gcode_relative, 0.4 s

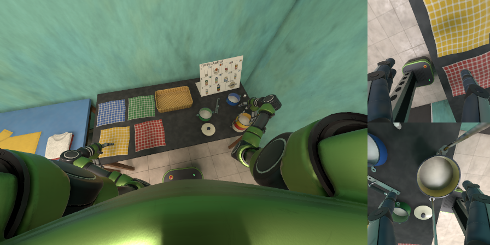R 505 -521 201, 0 0 -100, -95 -31 0, 126, tips 0 -75 145, 12 74 147, -12 74 146. L 298 471 204, 0 0 -100, 94 -35 0, 126, tips 0 75 145, 12 -74 147, -12 -74 147. Base. Camera 94 -7 1002, 43 -5 -90, -11 -99 0

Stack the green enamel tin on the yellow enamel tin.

T1 G91 G1 X15.9 Y12.3 Z-2.0 A0.0 B0.1 C14.0 S126.1
